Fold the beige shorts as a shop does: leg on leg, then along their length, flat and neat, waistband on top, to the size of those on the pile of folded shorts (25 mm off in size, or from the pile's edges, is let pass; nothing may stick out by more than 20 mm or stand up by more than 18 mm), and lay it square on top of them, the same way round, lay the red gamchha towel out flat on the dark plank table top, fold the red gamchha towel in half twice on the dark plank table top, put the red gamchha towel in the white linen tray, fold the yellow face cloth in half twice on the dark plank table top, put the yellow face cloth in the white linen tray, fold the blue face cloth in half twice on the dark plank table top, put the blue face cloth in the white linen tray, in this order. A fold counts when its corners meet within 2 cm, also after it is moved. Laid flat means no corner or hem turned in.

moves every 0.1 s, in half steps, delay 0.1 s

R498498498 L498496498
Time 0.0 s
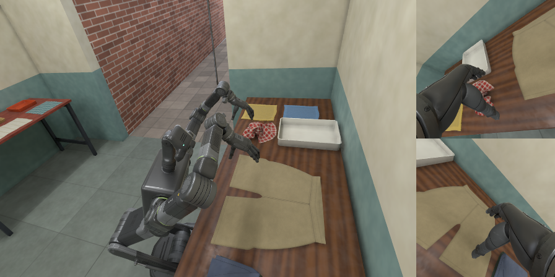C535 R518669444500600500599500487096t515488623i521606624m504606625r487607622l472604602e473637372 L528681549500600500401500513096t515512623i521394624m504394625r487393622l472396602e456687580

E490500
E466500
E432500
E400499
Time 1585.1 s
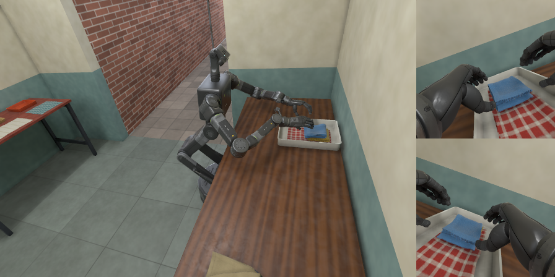C535 R628714555560576523579445474059t515510625i521583625m504584625r487585621l472586609e517702503 L638714589535577447420555526058t515490625i521416626m504416626r487416622l473414609e575711692

R497498509498500501500 L504490539506496500500
R498498513496502501500t500501500r500499500 L505490549508494499500
R499500517494504500500 L505492555510494497500e498478540
R502502518494504500500i500499500l500499500 L505494555512494498500
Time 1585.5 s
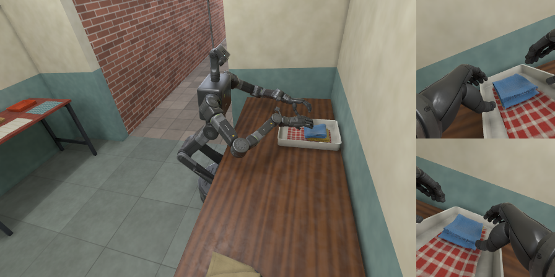C535 R628714557560577522580445474059t515510625i521583625m504584625r487585621l472586609e518703504 L639713595537579451420554526058t515490625i521416626m504416626r487416622l473414609e575709697

R503504522494504500500m500499500 L504496553512494498500
R505504522491506499500t500502500m500498500r500498500l500498500 L504496551512492498500
R507506527489508499500t500504500i500498500 L502498552512492498500
R508508531487510500500t500502500m500498500r500498500 L499498551512492498500
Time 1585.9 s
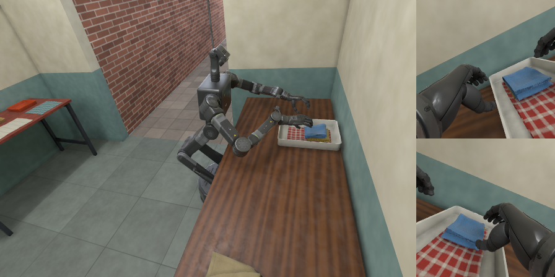C535 R629715560561578516579444474057t515511625i521583625m504583625r487583621l472585609e521705507 L641712606540582459419553526058t515490625i521416626m504416626r487416622l473414609e574705705

R510512539485510499500t500502500i500498500l500499500e534510542 L499502551512492498500
R513516542482512497500t500507499i500496500m500497499r500498500l500498500 L499504549514492498500
R516518543480512498500t500501500i500499500m500499500 L499506551514492498500
R515522541481512500500t500506500i500496500m500497500r500497500l500498500 L499508549514492498500
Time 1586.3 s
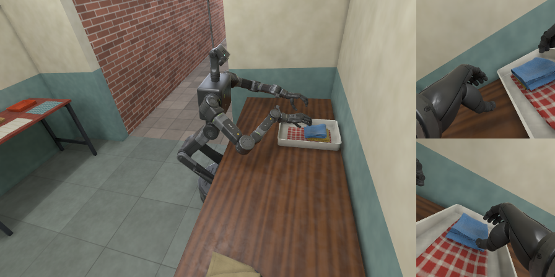C535 R632717567562578504576440475050t515515624i521580625m504580625r487581621l472583609e527707515 L641713617543584468418552526058t515490625i521416626m504416626r487416622l473414609e572702711

R513526536483512499500t500499500i500499500m500499500 L499510549512494498500
R509530529485510499500m500498500l500499500 L499510544510494499500
R507532521489508499500 L499512536506496500500
R504528513491506499500 L500510525504498501500e492490520
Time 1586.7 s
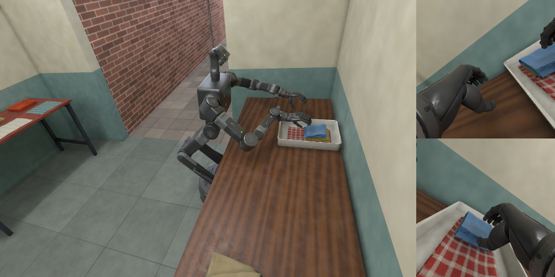C535 R635723574562577490574437476046t515517624i521578625m504578625r487579621l472581609e533711525 L642715627545586477418550527058t515490625i521416626m504416626r487416622l473414609e569700716

R501516504 L498506513504498499500e497490511
Le501494504
R497498499
hold
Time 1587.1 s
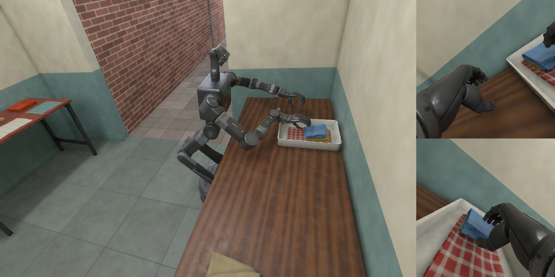C535 R636727575562577485573436477047t515516624i521578625m504577625r487578621l472581609e534713529 L642717631546587480418550527058t515490625i521416626m504416626r487416622l473414609e568699719

hold
R500496500
R501498497
R505498496
R509498495e508492499
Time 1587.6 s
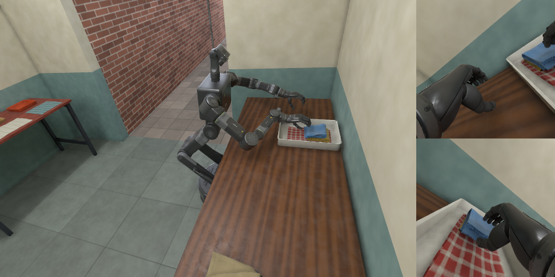C535 R636727575562577485573436477047t515516624i521578625m504577625r487578621l472581609e534713529 L642717631546587480418550527058t515490625i521416626m504416626r487416622l473414609e568699719

R511498496
R510498497
R508500498
R507500496
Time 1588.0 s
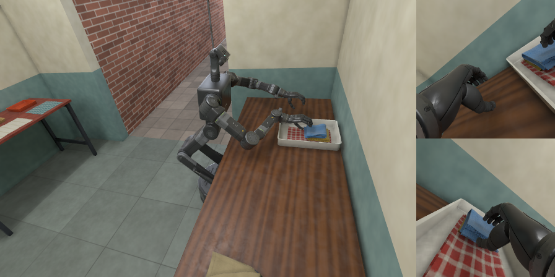C535 R638727575562577485573436477047t515516624i521578625m504577625r487578621l472581609e535711529 L642717630546587480418550527058t515490625i521416626m504416626r487416622l473414609e568699719

R507502496
R505502496
R503504497
R503506495
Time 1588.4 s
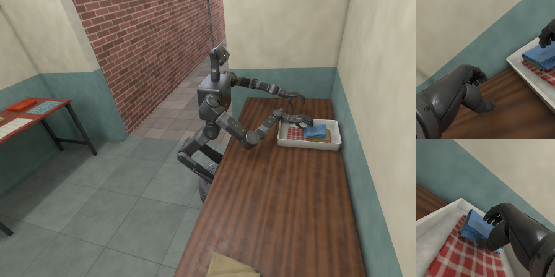C535 R640728574562577485573436477047t515516624i521578625m504577625r487578621l472581609e536711530 L642717630546587480418550527058t515490625i521416626m504416626r487416622l473414609e568699719

R501508497
R501510497
R503508497
R505508496
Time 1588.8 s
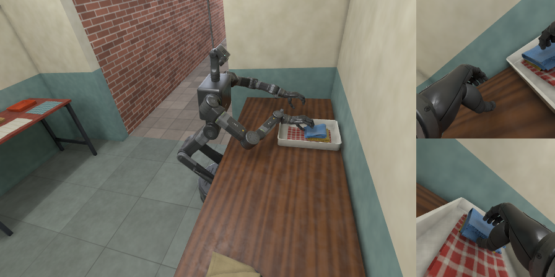C535 R641730574562577485573436477047t515516624i521578625m504577625r487578621l472581609e536712531 L642717630546587480418550527058t515490625i521416626m504416626r487416622l473414609e568699719

R507504496
R507502496
R507498496
R509496495
